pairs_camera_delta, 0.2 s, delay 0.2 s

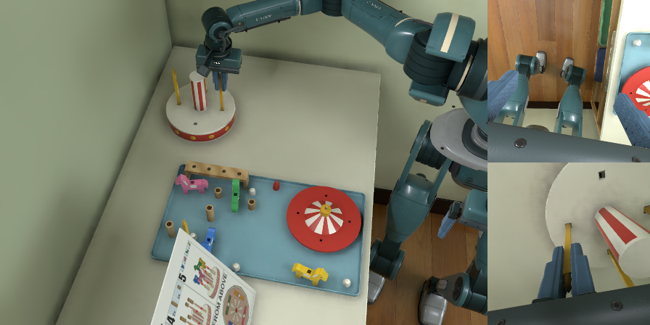R -62 -209 1314, 1 56 83, -99 -14 10, 7. L 425 146 885, 1 58 82, -91 -33 24, 110. Base. Camera 1870, -1 -58 -82

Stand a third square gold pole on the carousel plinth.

R: position x=+0 y=+3 z=+4 grip=-7 | L: position x=+0 y=+0 z=+0 | base forward=+0 left=+0 turn_left=+0.0
